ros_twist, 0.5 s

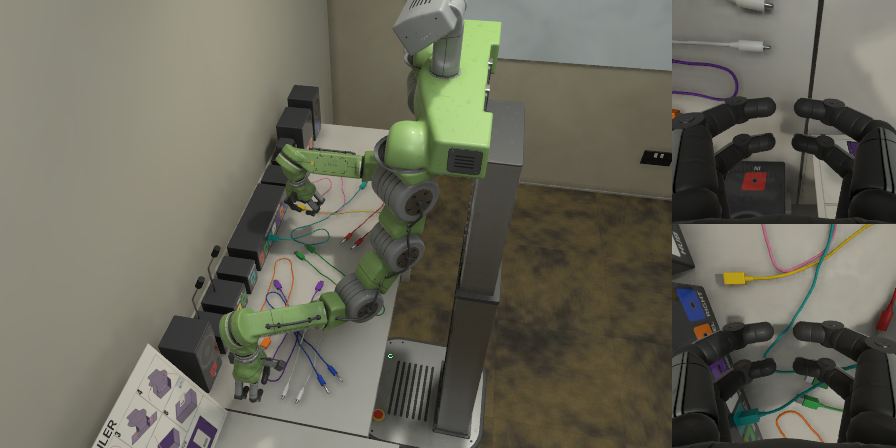R 447 -184 934, -4 -22 -97, -98 21 0, 15, tips 19 -15 130, 18 15 130, -18 15 131, -18 -15 130. L 398 471 924, 0 0 -100, -1 100 0, 14, tips 18 15 131, 18 -15 130, -18 -15 131, -18 15 131. Base. Camera -36 1173 2249, 20 -69 -70, -97 -24 -4

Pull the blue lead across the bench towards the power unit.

right_twist: {linear: {x: 0.008, y: 0.235, z: 0.001}, angular: {x: -0.10, y: 0.00, z: 0.94}}
right_gripper: {position: 0.015}
right_thumb: {thumb_x: 0.000, thumb_y: 0.000, thumb_z: 0.000}
right_index: {index_x: 0.000, index_y: 0.000, index_z: 0.000}
right_middle: {middle_x: 0.000, middle_y: 0.000, middle_z: 0.000}
right_ring: {ring_x: 0.000, ring_y: 0.000, ring_z: 0.000}
left_twist: {linear: {x: 0.000, y: 0.001, z: 0.000}, angular: {x: 0.00, y: 0.00, z: 0.00}}
left_gripper: {position: 0.015}
left_thumb: {thumb_x: 0.000, thumb_y: 0.000, thumb_z: 0.000}
left_index: {index_x: 0.000, index_y: 0.000, index_z: 0.000}
left_middle: {middle_x: 0.000, middle_y: 0.000, middle_z: 0.000}
left_ring: {ring_x: 0.000, ring_y: 0.000, ring_z: 0.000}
cmd_vel: {linear: {x: 0.000, y: 0.000}, angular: {z: 0.000}}
